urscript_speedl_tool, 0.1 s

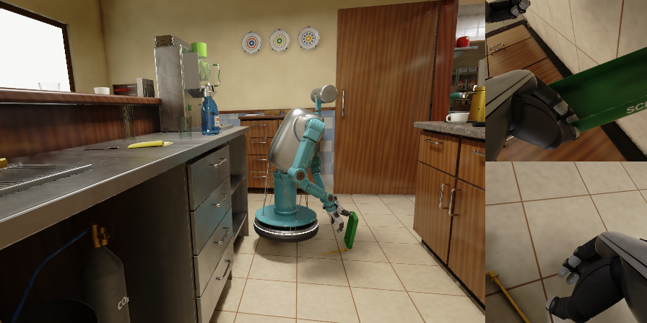R 594 789 1772, 3 88 48, 50 40 -77, 30, tips 15 24 124, 21 69 125, 4 70 125. L 748 768 1935, 90 43 -2, 7 -11 99, 0, tips 12 -39 124, 21 -50 124, 4 -52 125. Base. Camera 1026, -1 18 98, 100 4 0

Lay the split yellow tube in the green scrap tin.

speedl(in_tool([0.000, 0.000, 0.000, 0.00, 0.00, 0.00]), a=5) # right
rq_move(175) # right
set_thumb([0.000, 0.000, 0.000]) # right
set_index([0.000, 0.000, 0.000]) # right
set_middle([0.000, 0.000, 0.000]) # right
speedl(in_tool([-0.003, -0.023, 0.007, 0.05, -0.05, 0.01]), a=5) # left
rq_move(255) # left
set_thumb([0.000, 0.000, 0.000]) # left
set_index([0.000, 0.000, 0.000]) # left
set_middle([-0.005, -0.015, 0.008]) # left
set_base([0.000, 0.000, 0.00])
